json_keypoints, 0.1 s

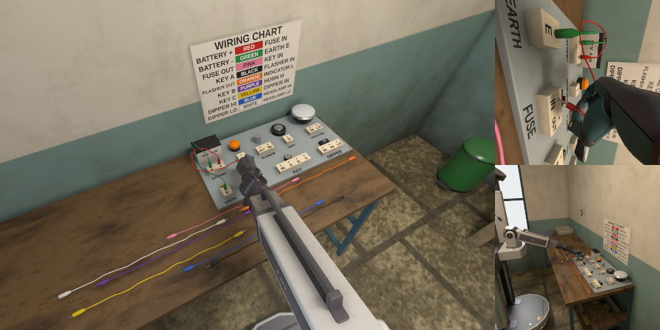R 714 -115 68, 34 -67 -67, 90 43 3, 0, tips 19 37 105, 19 57 102, 7 32 70, -8 28 64, -17 31 56. Base. Camera 131 134 841, 61 -23 -76, -39 -92 -3
{"arm": {"points": [673.7, -35.0, 147.9, 705.0, -119.4, 67.8, 723.0, -110.8, 68.3], "thumb": [18.8, 37.3, 105.0], "index": [19.3, 56.7, 102.4], "middle": [6.6, 32.4, 69.6], "ring": [-7.7, 28.5, 64.1], "little": [-16.9, 31.4, 56.1]}, "base": [0.0, 0.0, 0.000]}

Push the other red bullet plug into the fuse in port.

{"arm": {"points": [673.2, -36.2, 145.0, 704.4, -120.1, 64.5, 722.6, -111.5, 65.1], "thumb": [19.9, 43.9, 101.6], "index": [20.6, 52.9, 100.1], "middle": [6.6, 32.0, 70.3], "ring": [-7.9, 28.6, 63.6], "little": [-16.4, 31.4, 56.7]}}
